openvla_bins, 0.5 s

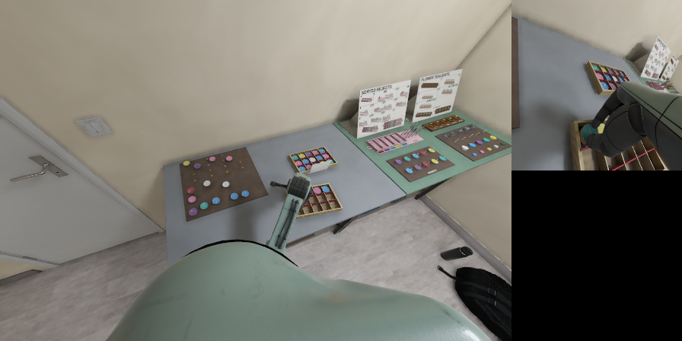R 190 105 851, 1 60 80, 45 -71 54, 5, tips 19 38 149, 22 70 150, 8 53 80, -14 50 72. Base. Head -20 52. Camera 1635, 0 -62 -79

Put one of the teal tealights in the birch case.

128 132 134 128 128 128 15 128 124 129 127 136 129 128 126 134 128 126 135 128 128 128 128 128
